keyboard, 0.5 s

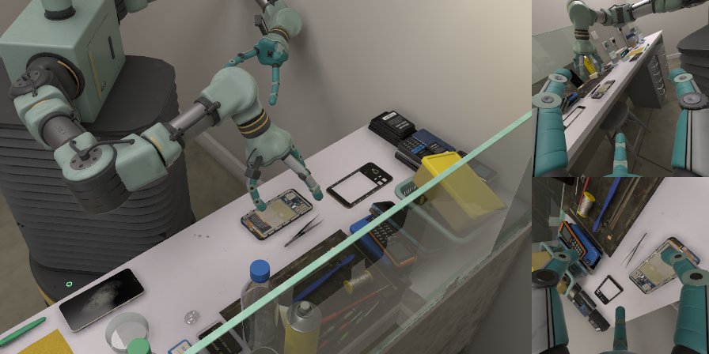R 60 781 762, 47 87 -16, -60 44 67, 127, tips 0 -72 147, 62 36 147, -62 36 147. L -9 784 1158, -30 7 -95, -95 -8 29, 142, tips 0 82 147, 71 -41 147, -71 -41 147. Camera 905, 1 70 71, 100 -1 0

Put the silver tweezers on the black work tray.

R> f26 s6 i1 j2 x32 thumb 0 10 0 index -16 -9 0 middle 16 -9 0
